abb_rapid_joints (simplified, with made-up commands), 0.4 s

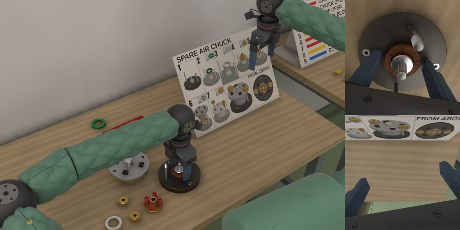R joints 18 110 1 103 113 -104 13, 531 -681 245, 0 0 -100, 0 -100 0, 110. L joints 104 5 -91 107 103 -86 -2, 534 -252 35, 0 0 -100, -97 24 0, 66. Torso joints 448. Camera -40 418 986, 52 -57 -64, -75 -67 -1
T_ROB_R: MoveAbsJ [18.3,109.7,1.0,103.4,113.3,-104.1,13.3], v10, fine, tool0;
T_ROB_R: g_MoveTo 110.0;
T_ROB_L: MoveAbsJ [104.3,4.6,-90.5,107.1,103.5,-86.3,-1.8], v10, fine, tool0;
T_ROB_L: g_MoveTo 65.9;
Set_torso [447.6];

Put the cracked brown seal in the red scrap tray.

T_ROB_L: MoveAbsJ [104.5,4.6,-90.3,107.0,103.6,-86.5,-1.9], v10, fine, tool0;
T_ROB_L: g_MoveTo 50.4;
